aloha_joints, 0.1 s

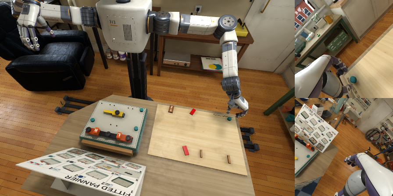R joints 113 69 -67 128 -88 101 -122, 408 -265 451, 0 0 -100, 100 0 0, 96, tips 15 -12 123, 21 106 124, 4 106 125, -13 107 122, -28 104 102. L joints 82 97 -110 90 50 -57 93, 359 718 76, -1 -2 -100, -19 -98 2, 35, tips 15 -22 125, 24 -72 125, 7 -72 125, -10 -40 66, -21 -39 59. Torso joints 787. Base. Camera 889 315 772, -61 -13 -78, -21 98 -1
[1.431, 1.687, -1.918, 1.564, 0.875, -1.002, 1.622, 0.36, 0.015, -0.022, 0.125, 0.024, -0.072, 0.125, 0.007, -0.072, 0.125, -0.010, -0.040, 0.066, -0.021, -0.039, 0.059, 1.969, 1.210, -1.169, 2.238, -1.534, 1.758, -2.127, 1.00, 0.015, -0.012, 0.123, 0.021, 0.106, 0.124, 0.004, 0.106, 0.125, -0.013, 0.107, 0.122, -0.028, 0.104, 0.102, 0.787, 0.000, 0.000, 0.000]

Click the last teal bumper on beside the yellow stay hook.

[1.420, 1.676, -1.931, 1.550, 0.860, -0.984, 1.650, 0.37, 0.015, -0.022, 0.125, 0.024, -0.072, 0.126, 0.007, -0.072, 0.125, -0.010, -0.040, 0.065, -0.021, -0.039, 0.058, 1.970, 1.211, -1.169, 2.239, -1.533, 1.758, -2.127, 1.00, 0.015, -0.012, 0.123, 0.021, 0.106, 0.124, 0.004, 0.106, 0.125, -0.013, 0.107, 0.122, -0.028, 0.104, 0.102, 0.787, 0.000, 0.000, 0.000]
